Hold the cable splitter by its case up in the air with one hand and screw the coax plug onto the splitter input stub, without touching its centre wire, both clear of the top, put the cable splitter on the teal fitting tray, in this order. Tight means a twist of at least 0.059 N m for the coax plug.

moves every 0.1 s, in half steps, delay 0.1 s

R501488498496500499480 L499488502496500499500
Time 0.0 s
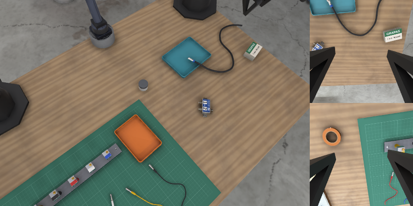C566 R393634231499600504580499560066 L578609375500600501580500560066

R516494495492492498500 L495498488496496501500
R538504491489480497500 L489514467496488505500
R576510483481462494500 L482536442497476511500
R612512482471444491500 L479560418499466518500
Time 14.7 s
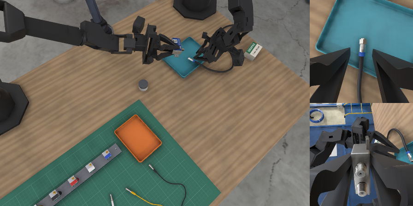C566 R526636362599512509488599495017 L547664372452586514542508591028

L476538509502504499500
L479534508
L480526504
L482518503
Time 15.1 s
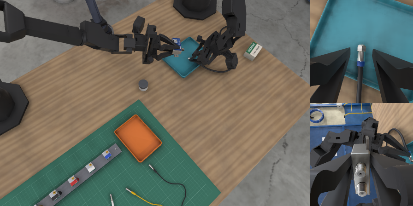C566 R526636362599512509488599495017 L544669374453587517543506590028

hold
L491506502
hold
hold
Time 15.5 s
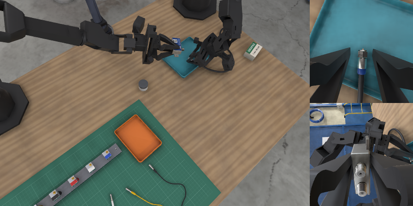C566 R526636362599512509488599495017 L543671374453587517543506590028

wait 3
L499498498499502498500
L501496496497500495500
L504496495
L502494494497500495500
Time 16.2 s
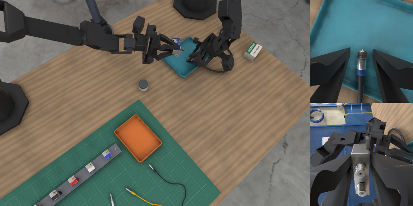C566 R526636363599512509488599495017 L543672374454587517544505590028

L500492494497500497500
hold
hold
L500490494496500499472
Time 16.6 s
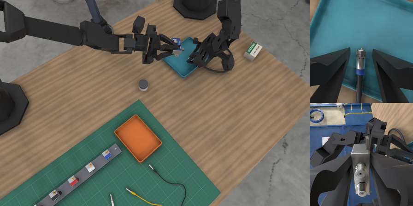C566 R526636363599512509488599495017 L543672374455588518544504590028

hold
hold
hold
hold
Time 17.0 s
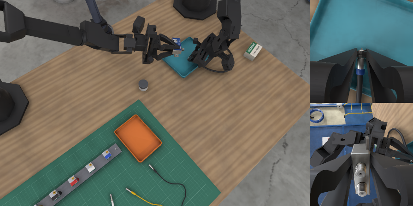C566 R526636363599512509488599495017 L543672374455588518544504590011

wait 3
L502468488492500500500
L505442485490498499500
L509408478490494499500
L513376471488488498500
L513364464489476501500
